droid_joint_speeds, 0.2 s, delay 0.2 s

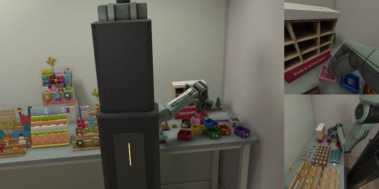R joints 65 7 106 28 -80 -1, 423 -405 84, 33 26 -91, 61 -79 0, 0, tips 19 46 149, 22 66 150, 8 53 81, -13 50 72. Torso joints 665. Base. Camera -1219 -98 781, 94 3 -33, 1 -100 -5

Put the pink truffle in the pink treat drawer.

[-0.01, -0.04, -0.18, 0.02, 0.20, -0.10, 1.00, 0.000, 0.000, 0.000, 0.000, 0.000, 0.000, 0.000, 0.000, 0.000, 0.000, 0.000, 0.000, 0.000, 0.000, 0.000, 0.00]
